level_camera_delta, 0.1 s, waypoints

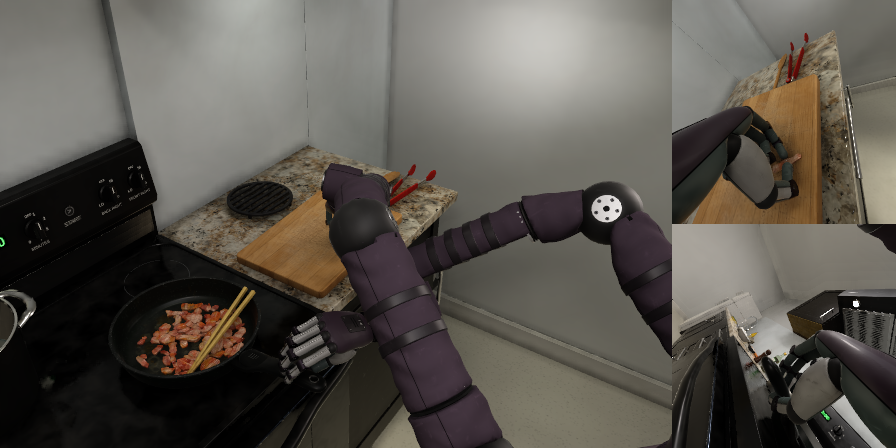R -76 760 712, -80 57 -18, -40 -73 -55, 15, tips 16 26 139, 21 58 140, 4 55 140, -12 52 136, -27 55 121. L 26 809 1168, 0 100 0, -4 0 -100, 0, tips 17 -30 122, 17 -52 123, 7 -35 77, -9 -32 68, -22 -32 61. Camera 1749, 0 54 84, 100 1 0

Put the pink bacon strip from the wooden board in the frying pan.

R500500500500500500486t497517495i500494497m500493497r500500500l500500500 L497492497500500500501t500500500i500500500m499500500r500500501l500500500
